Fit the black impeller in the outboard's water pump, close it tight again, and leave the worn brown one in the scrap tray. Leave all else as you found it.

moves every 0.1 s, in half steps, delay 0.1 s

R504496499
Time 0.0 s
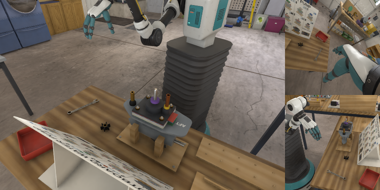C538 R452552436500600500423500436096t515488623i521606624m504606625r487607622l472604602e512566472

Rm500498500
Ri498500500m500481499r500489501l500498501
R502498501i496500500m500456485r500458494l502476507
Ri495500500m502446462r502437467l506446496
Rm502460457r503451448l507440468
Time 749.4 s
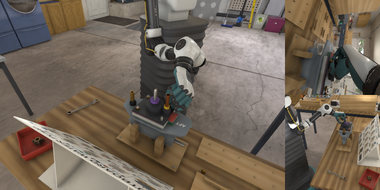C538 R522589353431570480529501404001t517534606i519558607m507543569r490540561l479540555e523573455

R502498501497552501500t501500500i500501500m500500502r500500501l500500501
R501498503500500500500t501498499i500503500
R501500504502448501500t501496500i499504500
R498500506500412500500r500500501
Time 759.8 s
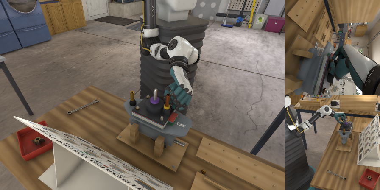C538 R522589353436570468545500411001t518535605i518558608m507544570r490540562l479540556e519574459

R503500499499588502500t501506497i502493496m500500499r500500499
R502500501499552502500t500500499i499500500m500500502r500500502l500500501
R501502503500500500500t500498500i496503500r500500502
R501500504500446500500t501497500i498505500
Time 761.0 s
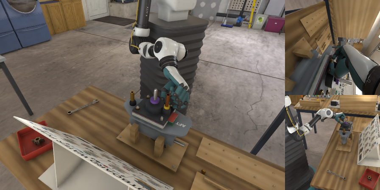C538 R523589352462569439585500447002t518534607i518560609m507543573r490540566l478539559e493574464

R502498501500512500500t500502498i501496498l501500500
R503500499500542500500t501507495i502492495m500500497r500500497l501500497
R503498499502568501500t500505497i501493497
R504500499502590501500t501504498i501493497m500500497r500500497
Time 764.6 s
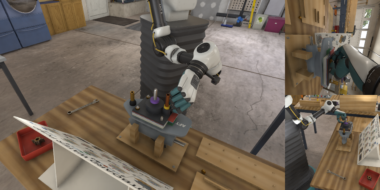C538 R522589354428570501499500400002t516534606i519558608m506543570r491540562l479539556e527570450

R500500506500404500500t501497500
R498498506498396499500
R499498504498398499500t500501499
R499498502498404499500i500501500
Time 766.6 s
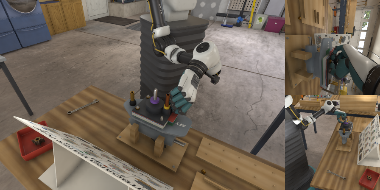C538 R522589353428570495507500400003t516533607i523557605m506543570r490540563l479540556e526571451

R499504508500396500500i499505502m500500502r500500501l500500501
R498502506500400500500i497504502
R499502504500408500500t501506499i496502502m500500503r500500503l500499504
R501500503500432500500i495498502
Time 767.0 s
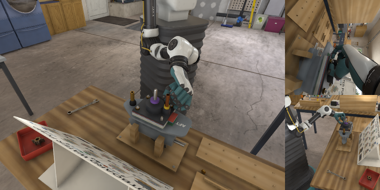C538 R523589352450570449571500429008t517530607i522562607m506543572r490540564l478540557e501575464

R504498501500462500500i497497501
Rt500502500i498496500
R504498501500504500500t500500499i500497499l501500500
R503498499500532500500t501509494i502491494m500500498r500501498l501500498
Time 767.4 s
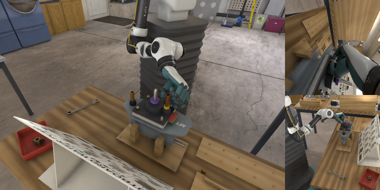C538 R523589352463570439585500448002t517534607i518560608m506543574r490540566l478539560e493574464

R503500499500562500500t501509495i502492495m500500497r500500497
R503500499500584500500t501507497i501493497m500500497r500500497l501500497
R504500499501598503500t501508496m500500497r500500497
R503500499501604503500t502509495i501493497m500500497r500500497l500500498
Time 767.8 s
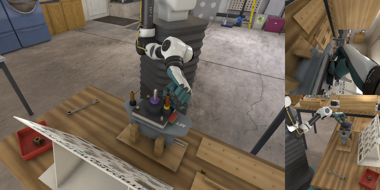C538 R523589353442570458558499419001t516535606i519558606m506543571r490540563l479539557e514575461

R503498499499608502500i501492497l500500498
R503498499497584501500t502505498i501496499m500500499r500500499l500500499
R502496501499548502500t501500500i500501500m500500502r500500502l500500501
R501498503500494500500t501498500i500503500r500500502
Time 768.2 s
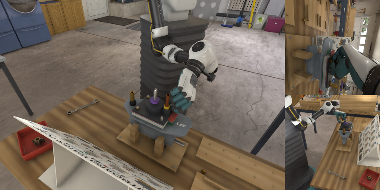C538 R522589354428570499501500400001t516535607i519558607m506543568r490540561l479539555e527570449

R501500504500444500500t500497501i499504500
R500500506500410500500
R497496508500396500500t501499500
R496496505498398499500
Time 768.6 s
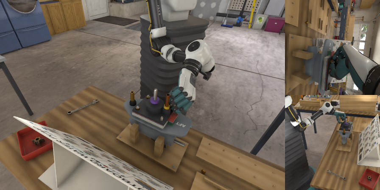C538 R523590353431570480529500404005t516532607i518561607m506543570r490540563l479539556e521573457

R497496501498402499500t501499499
R502496501498418499500i500501500m500500501r500500501l501500501
R504494501500450500500
Rm500500502r500500502l500500502
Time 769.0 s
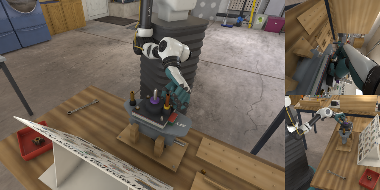C538 R523589352456569443579500439006t517531606i518562607m506543570r490540563l479539557e498575464

Ri500501501m500500502
hold
Rt501503501i500498501m500500502r500501502l500500501
R500500500500498500500t501505500i500495500
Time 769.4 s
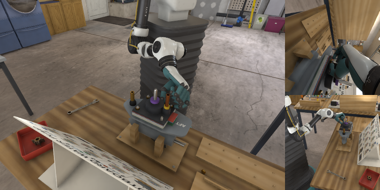C538 R524589352461570440584500446007t517531606i518563607m506543573r490540565l479539559e494574464

R499500502500494500500
R499500502500496500500t500498500i500495500
R502500501500502500500t500498499i500499499
R503500499500530500500t501506496i502491495m500500498r500500498l500500499
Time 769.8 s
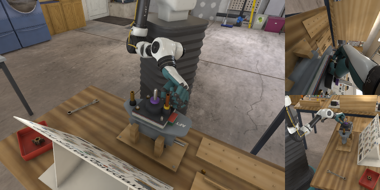C538 R523589352463570439585500448003t517533606i518559608m506543574r490541566l479539559e493574463

R503500499500558500500t502515492i503486491m500500497r500500497l501500497
R502498501500584500500t503518490i504482488m500500497
R502500501499598502500m500500497r499500497l501501497
R503500499501604503500t504519489i504481489m500500497r499500497
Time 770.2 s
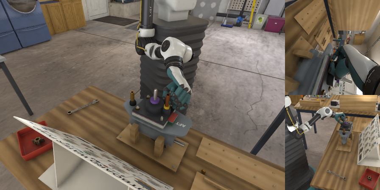C538 R523590352443570457559500419001t516535606i519558607m506543571r491540563l479539557e513575462

R504500501502608501500m500500497r500500497l500500498
R503500503500588500500t503510495i502492496m500500499r500500499
R504500506499552502500t502499500i500501501m500500502r500500502l500500501
R504500508499500502500t502497500i499504501r500500502
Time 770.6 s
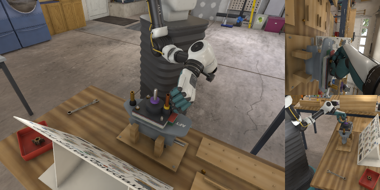C538 R522589353429570496506500400000t514536606i519555606m507543568r490540561l479540554e526571451

R504502508500448500500t503495500i499506501
R502500507500410500500t502497499i499504500
R498498506500396500500
R499498504498398499500
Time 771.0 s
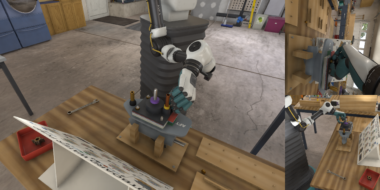C538 R523590353433570475535501406006t516531606i518561606m507543570r490540563l479540556e517574460

R499496502498404499500i500501500
R501496503498416499500t502504501i500497502m500500504r500500504l500499504
R501496503500440500500
R503496503500468500500i500496501
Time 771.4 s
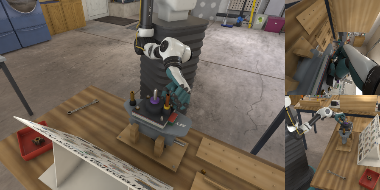C538 R523590352458569442581500441004t517533606i518560608m507543572r490540565l479539558e495574464

R504498501500490500500t500503500i500500499
R504500501500508500500t500498500i500498499
R503500499501538498500t501506496i502491495m500500499r500500498l500500499
R503500499501568498500t502514491i503484491m500500497r500500497l501500497
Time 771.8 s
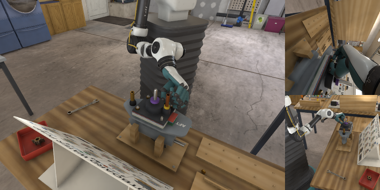C538 R523589352460569440583500445002t517534607i518559608m507543574r490540566l478539560e497575464

R503500499502590501500t503519488i504481488r500500497
R502500501501600503500m500500497r500500497l501501497
R502500501501604503500t505519488m500500497r500500497
R502500501499606502500t505517490i503484491l500500498
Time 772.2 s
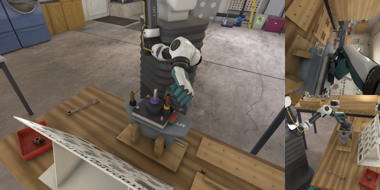C538 R522590353435570471541500409000t514535607i519557607m507543570r490540562l479540556e520574457

R503498503499580502500t502507496i501494497m500500501r500500501l500499500
Rt501498500i500502501l500500501
R504500508500482500500t502496501i500505501l500500502
R504500508501434498500t502494501i500506501
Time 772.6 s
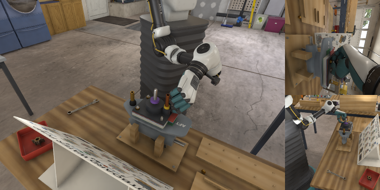C538 R522590353428569501499500400000t513535607i519556607m507543570r490540563l479539556e527570450

R499498508498404499500
R496498505498396499500t500499499
R497498503498398499500i500502500
R499498502500404500500
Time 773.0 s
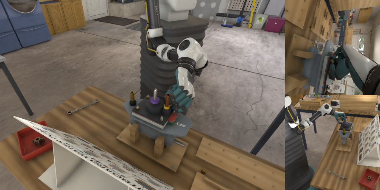C538 R523590353440570462554500416007t515531607i519562607m507543571r490540563l479539557e510575463

R501498503498422499500
R504496501498454499500
hold
R504498499
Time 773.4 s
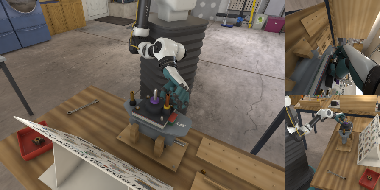C538 R523590352461570440584499445007t515531606i519563607m507543571r490540563l479539557e494574464

R503498499i500499500
hold
hold
hold
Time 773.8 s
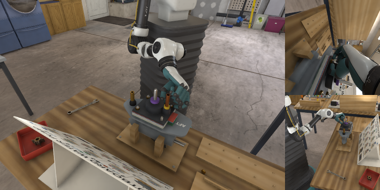C538 R523590352461570439584499446006t515531606i519562607m507543571r490540563l479539557e494574464

R500498500
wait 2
R500498500500496500500t502504500i499496501m499500504r500500503l500500503
R500498500500494500500t503504500
Rt502504500i500496501
R501498498502506501500t501503500i500501500m500501501
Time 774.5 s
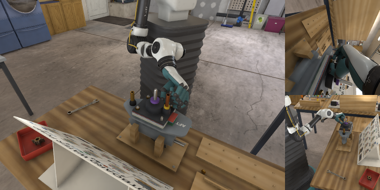C538 R523590352463569438585499447002t517534606i518560608m506543574r490540566l478539560e492574464

R501498498502534501500t501501498i501496498m500501500l500500499
R503500499500564500500t501508494i502489493m500500497r500500498l501500498
R504500499499588502500t502514491i504483490r500500497l501500497
R504500499501600503500t502517490i504482489m500500497
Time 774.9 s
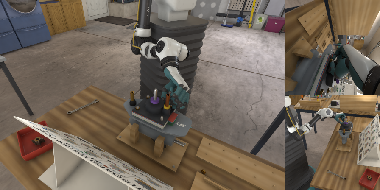C538 R522590352448570451569499427000t517536605i518558607m506543572r490540565l479539558e508575463

R504500501502604501500t503517490m500500497r500500497l501500497
R504500501500604500500t504517490i503484492l500500498
R505500504499580502500t503507496i501493497m500499500r500500499l500500499
R506498506499544502500t502498500i500502501m500500502r500500502l500500502
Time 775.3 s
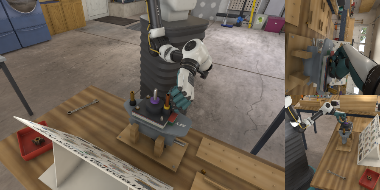C538 R521589353429570493509500400000t514537606i519555606m506543569r491540561l479539555e526571450

R506500508500488500500t502496501i499505500r500500502
R504500508500438500500t503494500i499506500
R499500508500406500500
R496498505500396500500
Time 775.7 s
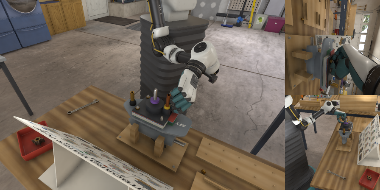C538 R523590353430570484522500402004t515532606i518560606m506543571r491540563l479539557e521574457

R497496503498398499500t501500499i500502500
R499496502498402499500
R501496503498420499500t502505500i500502501m500500503r499500503l500500502
R503496503500448500500t501504501i499502502
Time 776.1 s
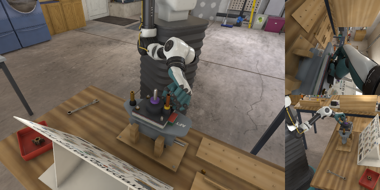C538 R523590352453569446576500435006t516531606i518562606m506543571r491540564l479539557e498575464

R506496502500476500500r500500502
R504496501500494500500t500502500
R503498499501516498500t500502500
R501498498501546498500t500499500i500499500
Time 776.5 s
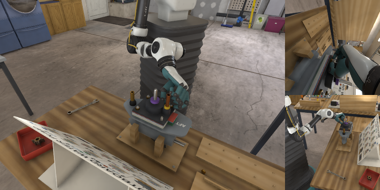C538 R523589352462569439585500447003t517535607i518564608m506543574r490540566l479539559e494574464

R503500497500574500500t501504497i502493497m500500499r500500499l500500499
R507500498499594502500t502511493i503486493m500500497r500500497l500500497
R507498498499602502500t503518489i504482489m500500497
R506498500500606500500i502485492m500500497r500500497l501501497
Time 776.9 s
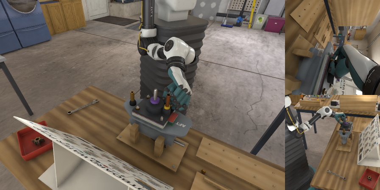C538 R522590352438570463551500414000t516536605i519559606m506543572r490540564l479539557e516575460

R506498500500600500500t503512493i502490495l501500499
R508498503499568502500t502503498i500498499m500500501r500500501l500500501
R507500505499524502500t502497500i499503501m500500502
R506500506500466500500t503496501i500505501
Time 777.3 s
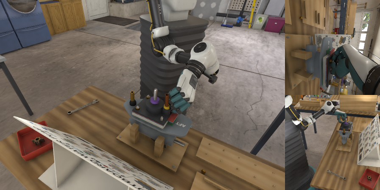C538 R521589353428569500499500400000t513538606i519556605m506543570r490540563l479540557e527570449

R504500506501424498500i500504501
R500500506500400500500i500502500
R498500506500396500500t503499500
R497500503499400502500
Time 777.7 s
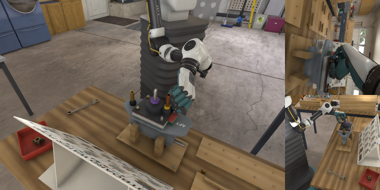C538 R523590353436570469544500410003t516534607i519561606m506543572r490540564l479540557e514575461

R500496500498406499500
R502496501498432499500
R503496503498464499500t501500500
Rt500500499
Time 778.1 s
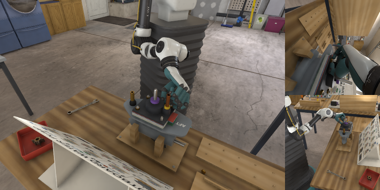C538 R523590352458569441581500442004t517533606i519561606m506543572r490540564l479540557e496575464

R504498501500498500500t499500500
Rt500500499
R502492501t500497500i499503501m500500501r500500501l500500501
R500476500501502498500m500500502
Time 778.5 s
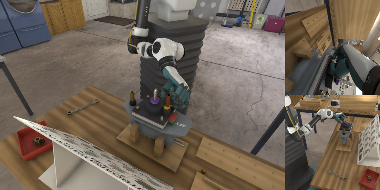C538 R523590352461569439584500446004t517533606i519561606m506543572r490540564l479540557e494574464

R506464496502508494500t500497501i499503501r500500502l500500501
R513466486505520485500l500500501
R524474474510534472500t500498501
R535482459514546460500
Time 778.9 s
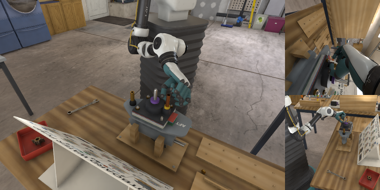C538 R524585351461573444579496439009t517530606i518564607m506543573r490540566l478540559e498574459

R544484447516556455500l501499501
R550486441518562453500
R555488439518564453500i499500501m500501501
R557488439519564456500
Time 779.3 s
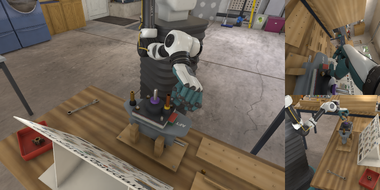C538 R532583341468589466549484414010t517529607i518565607m506543574r490540566l479539560e514571445

R559490440519566458500
R559488444518568460500
R560486449517570463500
R561482453515570469500
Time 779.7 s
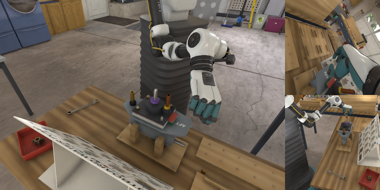C538 R544582331485598489503489401010t517529607i517565608m506544574r490540566l479539560e528561430

R555482462511564474500
R545484473508554482500
R529488484504536489500
R515490494502518494500
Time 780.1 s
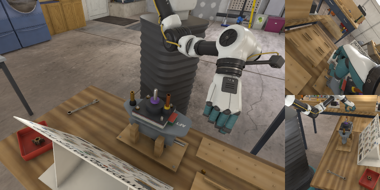C538 R554580324498600500464499407010t517529607i517565608m506544574r490540566l479539560e539549420

hold
R501496503
hold
hold
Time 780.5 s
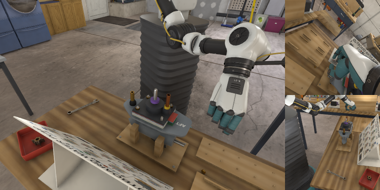C538 R555579323500600500459500409010t517529607i517565608m506544574r490540566l479539560e539548420

R501502503
R501510503e498512499
R501524504e498526499
R501536504e499542497
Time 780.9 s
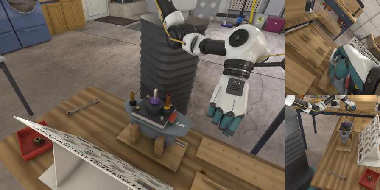C538 R555582323500600500460500409010t517529607i517565608m506544574r490540566l479539560e539550420

R501546504e499550497
R501552503e499552497
R501550503e499550497
R501544503e499548497
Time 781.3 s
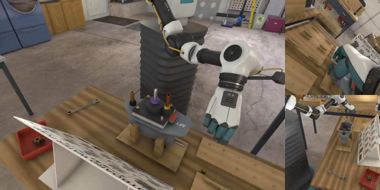C538 R555591323500600500460500409010t517529607i517565608m506544574r490540566l479539560e539557420

R501540503e499548496
R501540503e501550496
R501542503e501552496
R499544502e501552496
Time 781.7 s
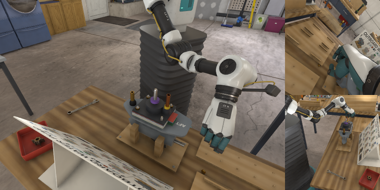C538 R555600323500600500460500409010t517529607i517565608m506544574r490540566l479539560e539567420

R499542502e499550496
R499540502e501548496
R501538503e501548496
R501538504e501550496
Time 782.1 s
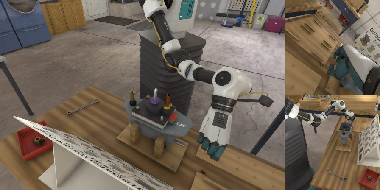C538 R555610323500600500460500409010t517529607i517565608m506544574r490540566l479539560e539579420

R501538503e501550496
R501542503e501552496
R501542503e502552494
R501540503e502552494
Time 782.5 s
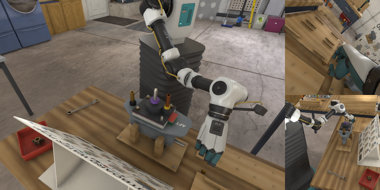C538 R555618323500600500460500409010t517529607i517565608m506544574r490540566l479539560e539589419

R501538503e502552494
R501540503e502554494
R501540504e502556494
R499538502e502556494
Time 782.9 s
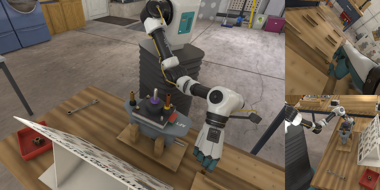C538 R555627323500600500460500409010t517529607i517565608m506544574r490540566l479539560e540600419

R499526502e503552491
R499514502e503538491
R501500503
hold
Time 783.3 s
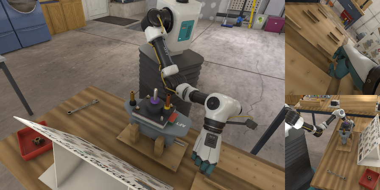C538 R555631323500600500460500408010t517529607i517565608m506544574r490540566l479539560e540607418

hold
hold
hold
hold
